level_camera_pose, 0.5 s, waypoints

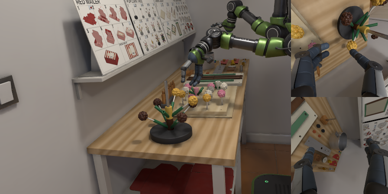R 487 199 1961, -44 52 73, -26 -86 44, 126, tips 0 -75 146, 12 74 147, -12 74 147. L 157 313 1208, -42 89 -19, -68 -45 -58, 52, tips 0 35 146, 12 -34 146, -12 -34 146. Base. Camera 507, -4 29 96, 99 12 0
R622550740456552573474414544126t500500500i500500500m500500500 L539578552458589481432455442052t500500500i500500500m500500500 B500500500

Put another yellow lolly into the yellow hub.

R622550740456552573473414544126 L564592563467594499415470457052t500501500i500499500
